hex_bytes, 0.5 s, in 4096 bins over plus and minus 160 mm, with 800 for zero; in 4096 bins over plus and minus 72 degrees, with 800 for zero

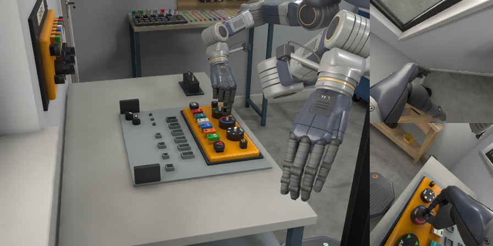R 131 571 1266, 0 100 0, 20 0 -98, 3, tips 15 33 125, 16 58 126, 7 45 63, -11 42 56, -22 42 51. L 192 391 599, 0 100 0, 58 0 82, 96, tips 15 12 123, 21 -106 124, 4 -106 125, -13 -107 122, -28 -104 102. Base. Camera 673, 0 45 90, 100 1 0

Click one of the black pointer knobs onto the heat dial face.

8208088257FB8017F6FFF7FA7DF80D7F982680C8017F780C7FA8068098077F380B8037FD802800800800000800800800800800800800800800800800800800800800800800800
